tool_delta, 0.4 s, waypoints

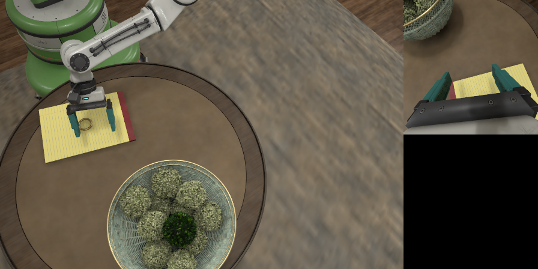R -267 851 434, 13 80 -58, -98 0 -22, 94. Camera 980, 6 89 45, 100 -7 0

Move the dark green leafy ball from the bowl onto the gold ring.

R635426512507503491500
